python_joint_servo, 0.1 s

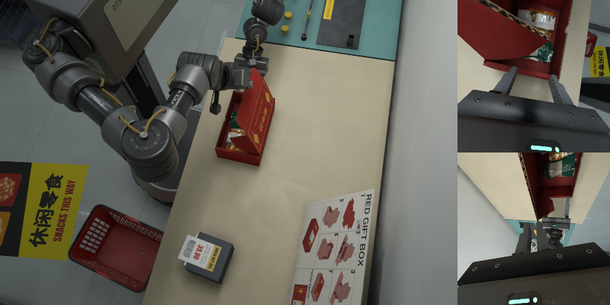R joints 97 21 -100 126 -52 -19 83, 436 9 297, 20 52 -83, -92 -20 -35, 12. L joints 64 41 -106 119 -32 -25 68, 384 108 85, 12 -53 -84, -98 -22 0, 65. Torso joints 873. Base. Camera 776 -540 1288, -26 31 -91, 88 47 -9
right.servo_j([1.688, 0.359, -1.742, 2.199, -0.905, -0.324, 1.450])
right.gripper.move(0.012)
left.servo_j([1.118, 0.719, -1.854, 2.075, -0.552, -0.443, 1.190])
left.gripper.move(0.065)
torso.move(0.873)
base.move(0.000, 0.000, 0.000)

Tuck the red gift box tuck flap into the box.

right.servo_j([1.670, 0.361, -1.746, 2.178, -0.896, -0.320, 1.424])
left.servo_j([1.110, 0.707, -1.861, 2.055, -0.557, -0.451, 1.189])
left.gripper.move(0.066)
